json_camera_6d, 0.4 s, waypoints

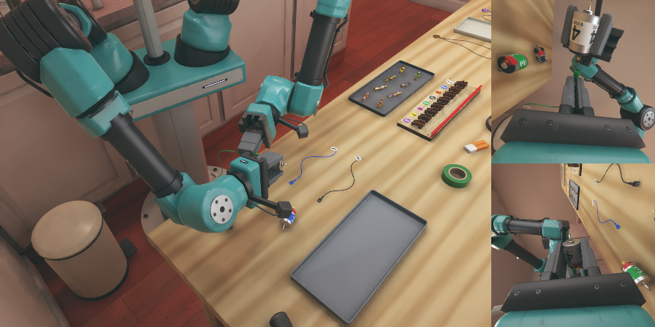R 58 3 775, 66 -41 62, 7 86 50, 27. L 4 -31 821, -39 76 -52, -22 -63 -75, 3. Camera 1445, -6 -69 -72
{"right": {"position": [0.058, 0.003, 0.775], "rotation": [0.746, 0.284, -0.603, 0.072, 0.865, 0.497], "gripper": 0.027}, "left": {"position": [0.004, -0.031, 0.821], "rotation": [0.896, 0.175, -0.407, -0.217, -0.628, -0.747], "gripper": 0.003}}

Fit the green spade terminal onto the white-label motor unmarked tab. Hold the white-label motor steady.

{"right": {"position": [0.059, 0.003, 0.775], "rotation": [0.740, 0.292, -0.606, 0.063, 0.867, 0.494], "gripper": 0.001}, "left": {"position": [0.006, -0.030, 0.820], "rotation": [0.894, 0.169, -0.415, -0.231, -0.620, -0.750], "gripper": 0.000}}
